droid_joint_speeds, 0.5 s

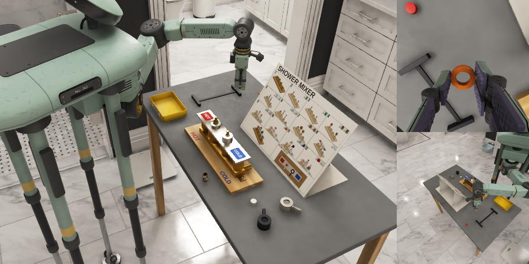R joints -37 103 80 97 76 98 -10, 723 -118 120, 2 0 -100, -79 -61 -1, 31. Torso joints 618. Base. Camera -396 -980 1022, 55 54 -64, 70 -71 0

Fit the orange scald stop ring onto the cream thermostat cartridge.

[0.02, 0.10, -0.30, 0.51, -0.28, 0.08, 0.08, 0.77, 0.000, 0.000, 0.000, 0.000]
